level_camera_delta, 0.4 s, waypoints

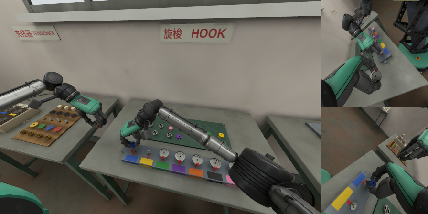R -134 443 293, 0 100 -1, -100 0 -1, 18, tips 15 30 124, 24 63 125, 6 64 125, -10 42 56, -22 42 51. L -300 371 352, 0 100 0, -99 0 14, 35, tips 15 -22 124, 24 -71 125, 6 -72 125, -10 -42 56, -22 -42 51. Base. Camera 524, -1 62 78, 100 2 0

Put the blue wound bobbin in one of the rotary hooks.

R500503501500500500485t502511497i499494498m500494497r500499501l500500500 L500500500500500500485t501489498i499506499m500508498r500501500l501501501 B500500500
